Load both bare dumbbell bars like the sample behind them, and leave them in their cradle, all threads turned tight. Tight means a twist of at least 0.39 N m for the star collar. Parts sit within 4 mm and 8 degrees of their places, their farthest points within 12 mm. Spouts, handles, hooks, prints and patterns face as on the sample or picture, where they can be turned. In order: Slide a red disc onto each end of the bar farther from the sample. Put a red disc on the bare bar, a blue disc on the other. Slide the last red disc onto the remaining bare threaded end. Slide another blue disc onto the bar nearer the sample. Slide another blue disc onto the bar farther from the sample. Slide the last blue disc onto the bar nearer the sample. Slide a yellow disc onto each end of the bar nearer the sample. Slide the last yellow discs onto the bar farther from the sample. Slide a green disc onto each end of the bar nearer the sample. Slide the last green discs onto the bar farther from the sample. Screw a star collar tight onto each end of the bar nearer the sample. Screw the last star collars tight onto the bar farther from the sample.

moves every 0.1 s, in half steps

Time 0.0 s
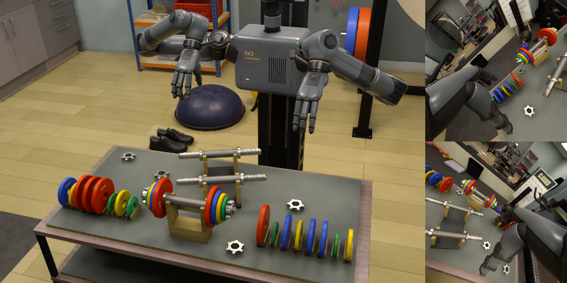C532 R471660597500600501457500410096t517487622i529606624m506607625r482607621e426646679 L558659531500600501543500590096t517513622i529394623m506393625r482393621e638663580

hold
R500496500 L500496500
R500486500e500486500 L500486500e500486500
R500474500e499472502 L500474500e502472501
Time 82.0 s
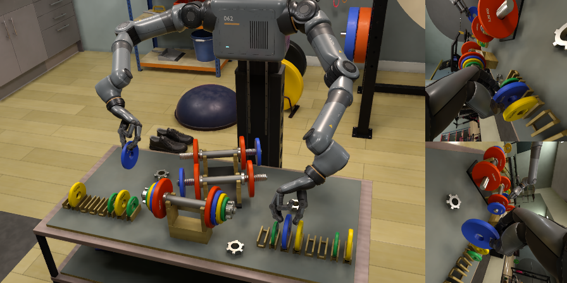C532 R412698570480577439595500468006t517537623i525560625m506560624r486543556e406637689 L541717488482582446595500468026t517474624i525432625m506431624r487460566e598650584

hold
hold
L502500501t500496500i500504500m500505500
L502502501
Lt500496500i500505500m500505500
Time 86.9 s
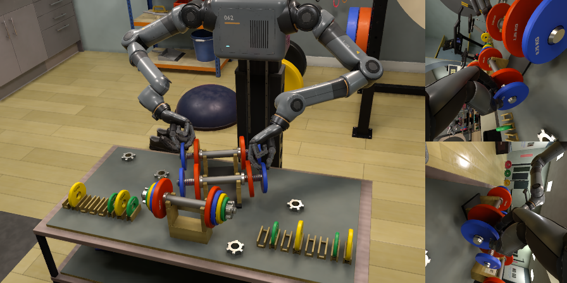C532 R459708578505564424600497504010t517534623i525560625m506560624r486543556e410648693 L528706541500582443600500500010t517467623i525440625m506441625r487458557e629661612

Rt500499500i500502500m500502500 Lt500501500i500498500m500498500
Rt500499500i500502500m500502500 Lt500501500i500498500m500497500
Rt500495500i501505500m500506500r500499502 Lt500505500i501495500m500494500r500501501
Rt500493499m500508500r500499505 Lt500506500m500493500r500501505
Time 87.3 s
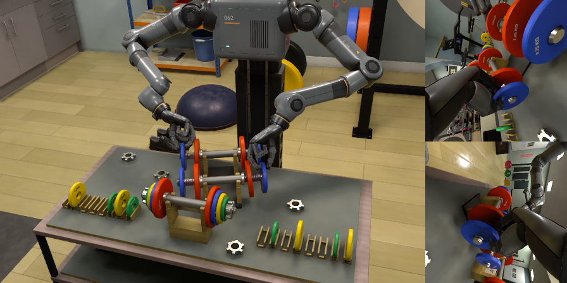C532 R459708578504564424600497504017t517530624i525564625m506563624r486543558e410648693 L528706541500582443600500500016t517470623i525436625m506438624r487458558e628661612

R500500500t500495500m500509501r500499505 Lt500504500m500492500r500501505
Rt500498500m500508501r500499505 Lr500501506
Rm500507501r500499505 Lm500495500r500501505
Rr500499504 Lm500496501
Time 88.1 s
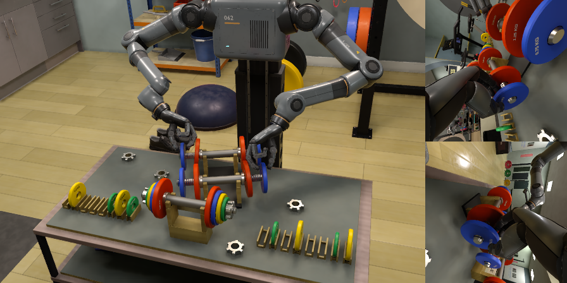C532 R459708578504564424600497504024t517527623i525566624m506570625r487540566e410648693 L528707541500582443600500500023t517473623i525434625m506432625r487460566e629661612

Rt500497500i500503500m500505500 Lt500502501i500498500m500498501
R502490501t500492500i501509500m500511500 L500492500t500507500i501492500m500491500
R502476501t500487500i501514500m500519499 L500478500t500512500i501487500m500484499
R500458500t500484500i502516500m500525498 L501460498t500516500i502484500m500477498
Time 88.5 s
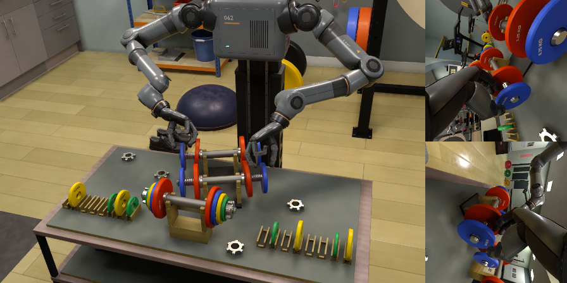C532 R459704578504564424600497504046t517517623i526577624m506581624r487540566e409646693 L529703541500582443600499500042t517482624i526424625m506422624r487460566e629660612

R496446499500502500500t500482500i502517500m500529497 L503446499t500518500i502483500m500474498
R473458486503516493500t500482500i502516500m500519499 L519458479502490505500t500518500i502483500m500480499
R442484467507536481500t500483500i502517500m500510501 L538484455505476515500t500518500i502483500m500488501
R423504454510548474500t500484498i501515499m500504502 L554504435509466521500t500517498i501487499m500491501
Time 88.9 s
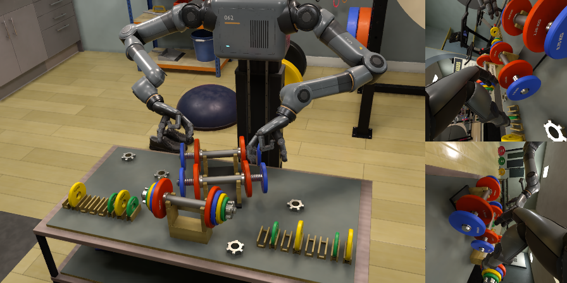C532 R450698574497567426598488485092t517494624i528599625m506606623r487540566e408642694 L534697535501584445599507512090t516505624i528400625m506397624r487460566e631657611

R417510449513552471500e499504487 L562514425510462523500i501491498m500495501
R414512450513552471500i500504499e498504482 L566518422510460525500
R411512452511552472500e505518487 L568518423508460524500
R411510452511552472500e516544485 L567516425509460522500
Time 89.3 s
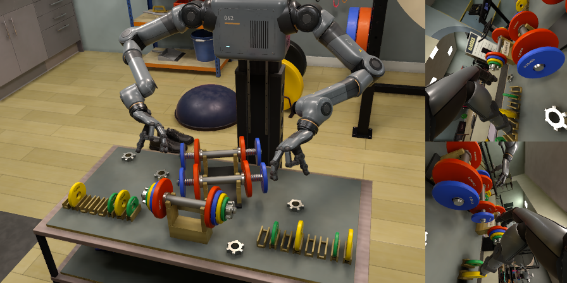C532 R431701563486576436580471448096t517487622i529606623m506607624r487540566e408645691 L549701518500588452588522542096t516512622i529397624m506393625r487460566e631661615

R411510452511552472500 L565516424510460523500
R409512453512554475500 L565518424510460523500
R407514458512554475500 L566518422509460522500
R406514467511554472500 L568518423509460522500
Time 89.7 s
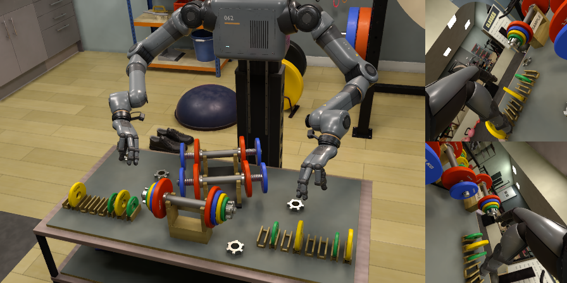C532 R411703554480585450546463419096t517487622i529606623m506607624r487540566e415659685 L563705501498592460566531568096t516513622i529397624m506393625r487460566e625666614

R405514473511552472500 L567514425509460522500
R402516482512552473500 L565516424509460522500
R400516488512554473500 L565516424509458522500
R398518492512554473500 L562518427509460522500
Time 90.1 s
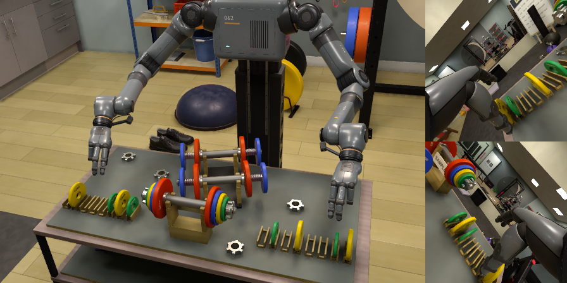C532 R390707551483593466503466406096t517487622i529606623m506607624r487540566e422667676 L578709485492594466536535587096t516513622i529397624m506393625r487460566e616669609

R398518493512552473500 L555518429509462522500
R401518495512552473500 L538518444505472515500
R408518493512552475500 L517516466502488505500
R433520492509538482500 L504510482
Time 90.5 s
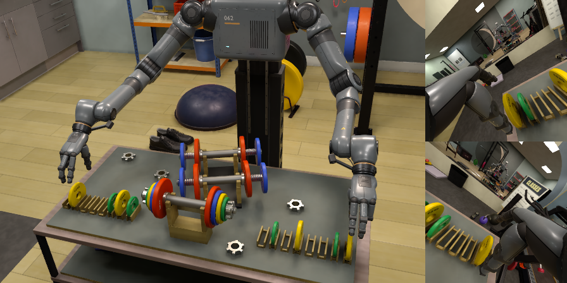C532 R370711550493597479462477411096t517487622i529606623m506607624r487540566e425667662 L585713475489594468519534592096t516513622i529397624m506393625r487460566e608667601

R461518490
R481514493502504501500
hold
hold
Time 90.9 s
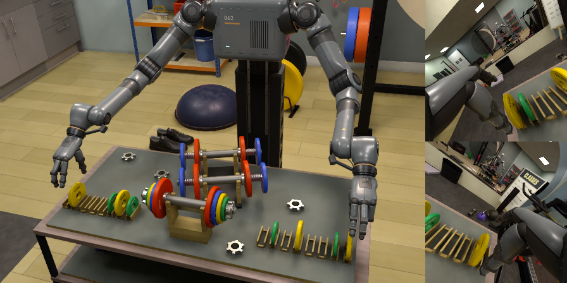C532 R366714549493598480458479412096t517487622i529606623m506607624r487540566e426665656 L585713474489594468519534592096t516513622i529397624m506393625r487460566e607667600

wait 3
R500500500 L498500499
R499502497 L498502499
hold
R500502500
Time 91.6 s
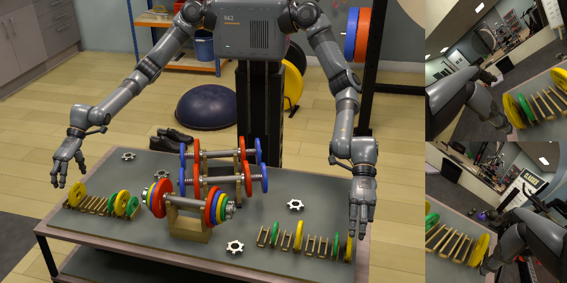C532 R366714549493598480458479412096t517487622i529606623m506607624r487540566e426665655 L584713474489594468519534592096t516513622i529397624m506393625r487460566e607667600

hold
hold
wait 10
Li500497499
Lt500505499i501492497m500498499r500500503
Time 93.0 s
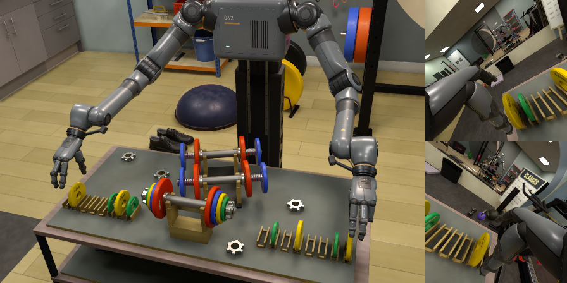C532 R366714549493598480458479412096t517487622i529606623m506607624r487540566e426665655 L584713474489594468519534592096t516513622i529396624m506393625r487460566e607667600

Lt500513494i502485492m500490494r500496520
Lt500519489i502481487m500482488r498466545
Lt500520487i502482486m500482487r494429540
Li501488489r493417513
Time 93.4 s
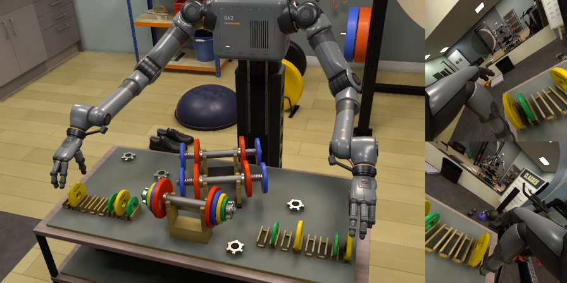C532 R366714549493598480458479412096t517487622i529606623m506607624r487540566e426665655 L584713474489594468519534592096t517529614i531377613m506376614r485427613e607667600

Li501493493m500493493r495443492
Lt500503496m500496496
Li500499499r499493495
Lm500499500
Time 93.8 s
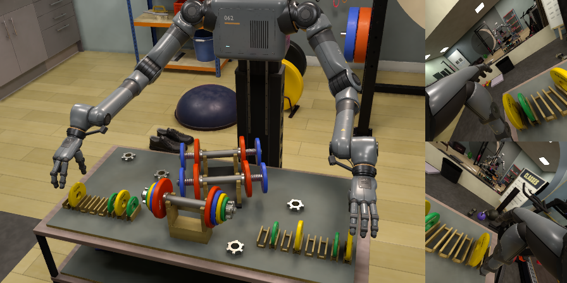C532 R366714549493598480458479412096t517487622i529606623m506607624r487540566e426665655 L584713474489594468519534592096t516537606i532370606m506369607r480371605e607667600

hold
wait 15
Rt500497499i500505498m500501500r500500501
Rt500489495i501513493m500508496r500502515
Rt500482491i502516490m500513492r499526541
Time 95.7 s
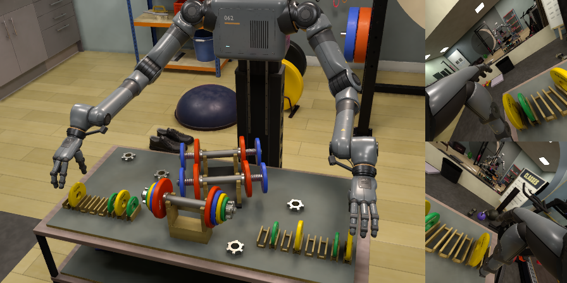C532 R366714549493598480458479412096t517483620i530611621m506610623r487540571e426665655 L584713474489594468519534592096t516537606i532370606m506369608r480370604e607667600

Rt500480486i503522484m500519486r495562544
Ri502513489m500513490r493586518
Rm500510491
hold
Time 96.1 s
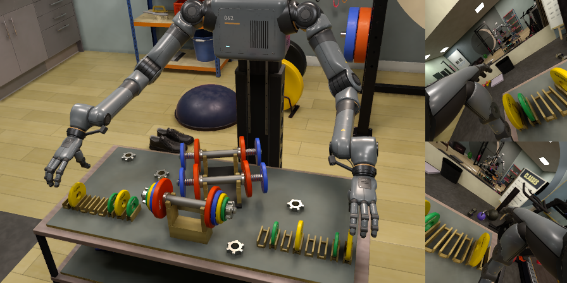C532 R366714549493598480458479412096t516464607i532630607m506628610r480622609e426665655 L584713474489594468519534592096t516537606i532370606m506369608r480370604e607667600

Rr499509494
Rt500502502i499495504m500497503r500497503 L498502499t501497502i500504503m500503503r500502503
R503510499t500506506i499490508m500491508r501490508 L499510497t500494506i499509507m500509507r501508507
R503522499t500511509i498487510m500489509r501488509 L499522497t500488509i499512510m500513510r501511510
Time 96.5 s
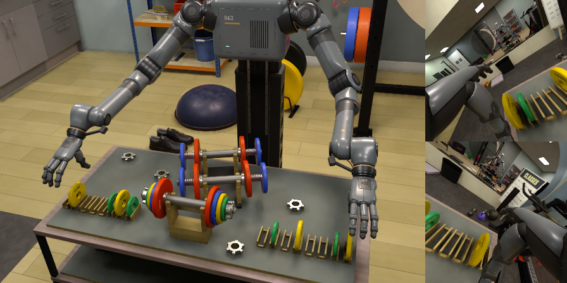C532 R366715549493598480458479412096t517466609i531625611m506627611r480625609e426665655 L584714474489594468519534592096t517534609i531374610m506372611r480372607e606667599

R503530499i499487509m500488509r501488509 L496530499t500488508i499511509m500513509r501512509
R503534499t500512506i499487508m500488508r501489507 L496534499t500488506i499512508m500512508r501512508
R503534499t500509504i499490506m500488507r501490506 L500534500t500493504i499512507m500511507r501513507
R501530498i499495503m500495503r500495503 L500532500i499507504m500505503r501505503
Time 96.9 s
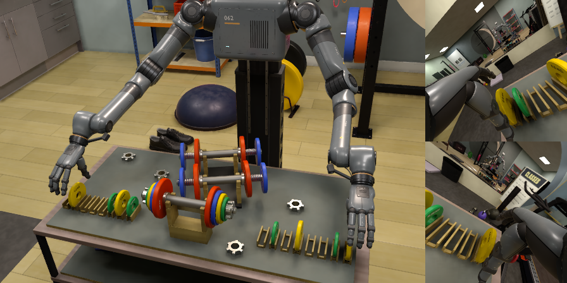C532 R367722548493598480458479412096t517479618i529610622m506611622r482610619e428665653 L584722474489594468519534592096t517520618i530389621m506388622r482388618e603667598

R500530500t500504502i500497502m500496503r500497502 L500530500t500498501i499505503m500505502r500504503
R500530500t500505502m500498501 L500530500t500496502r500502502
R500528500t500498499i500497501m500499500 L502528501t500497502i500501501m500499500
R500520500t500511502i499491503m500494501 L500522500t500495501i500505502m500503501
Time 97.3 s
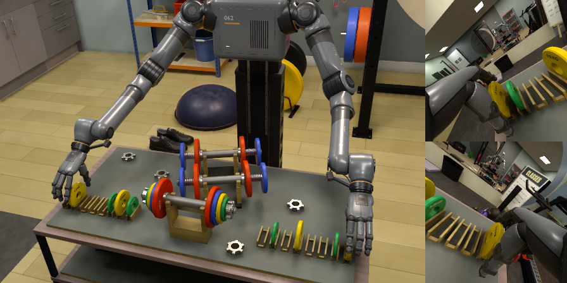C532 R367729548493598480458479412096t517485620i529606623m506608624r482608621e429665650 L584728474489594468519534592096t517516621i529394624m506392624r482392621e600666596

R500512500t500502501i500501500m500499500 L500510500t500500499i500499500m500501501
Rt500509503i500497501m500497501r500497500 Lt500499501i500499500
Rt500498500i500503499m500502500r500499500 Lm500499500
Ri500503499 L500500500
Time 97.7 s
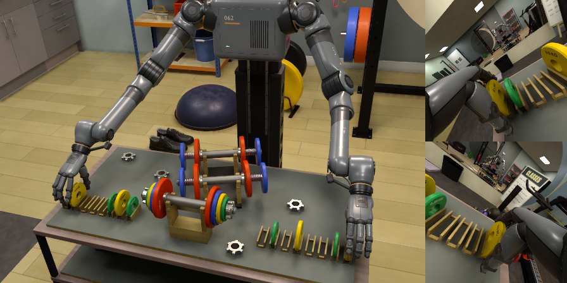C532 R367730548493598480458479412096t517491623i529604624m506605625r482606621e430665649 L584730474489594468519534592096t517514621i529394624m506393625r482393621e599666596

R499502502
Rr500501500
hold
Ri500499500
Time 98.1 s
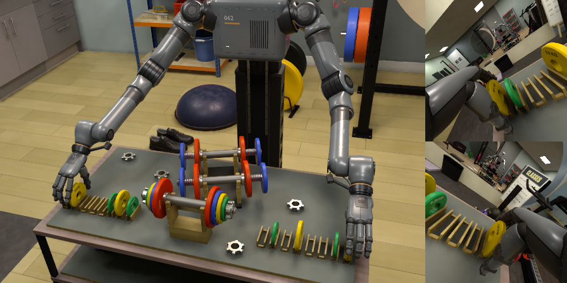C532 R367730548493598480458479412096t517488622i529607623m506607625r482607621e430665649 L584730474489594468519534592096t517513622i529394623m506393625r482393621e599666596

hold
R500498500
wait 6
Rt500510502m500498500r500498500 L500502500t500498501i500502501m500503500r500503500
R500502500t500515502i499495502m500492500r501492500 Lt500492502i499507501m500509500r501509500
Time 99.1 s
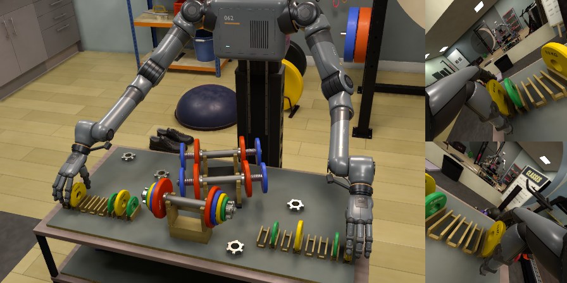C532 R367730548493598480458479412096t517489622i529606623m506606625r482607621e430665649 L584730474489594468519534592096t517513622i529394624m506393625r482394621e599666596

Rt500515502i499491502m500488500r501488500 L500502500t500489502i499511501m500512500r501511500
Rt500506500m500488500r501488500 Lt500487501i500499499m500512500r501511499
R500500500t500501500i500499500m500499500r500496500 Lt500499501i500499500m500499500r500503500
Rt501517501i499492502m500500501 Lt500485504i499508503m500500501
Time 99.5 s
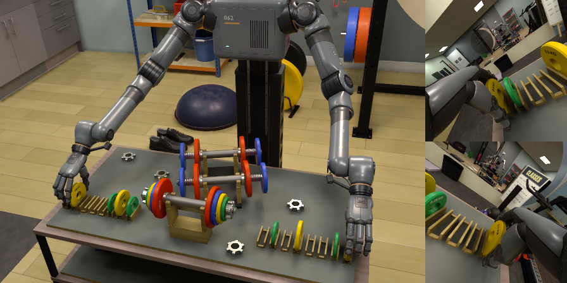C532 R367731548493598480458479412082t516499623i529601624m506594625r483594621e430665649 L584730474489594468519534592090t517507622i529396624m506405625r483406621e599666596

Rt502534498i499482503m500496500 L499500497t501470504i498522504m500504500
Rt503545494i498474503m500490500 Lt501459501i498529504m500511500
Rt504542494i498473503 Lt502463499i498527503
Rt505544491i498468501m500492499r500496500 Lt503461497i498530501m500508499r500504500
